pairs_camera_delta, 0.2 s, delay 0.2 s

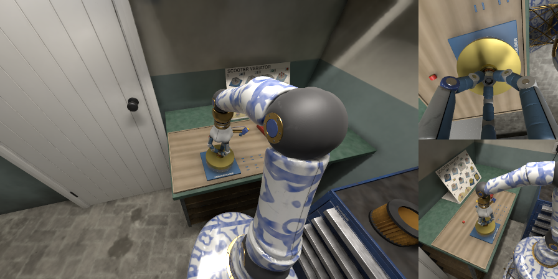R 49 47 696, 1 69 73, -50 63 -59, 17, tips 0 -16 147, 16 8 146, -14 9 146. Base. Head -8 47. Camera 645, 0 -69 -73

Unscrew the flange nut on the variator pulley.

position x=+0 y=+0 z=+0 rotation rx=+0.0 ry=+2.8 rz=+2.9 grip=+6 thumb thumb_x=+0 thumb_y=-4 thumb_z=+0 index index_x=+3 index_y=+2 index_z=+0 middle middle_x=-2 middle_y=+1 middle_z=+0 | base forward=+0 left=+0 turn_left=+0.0 | head pan=-0.1 tilt=+0.0
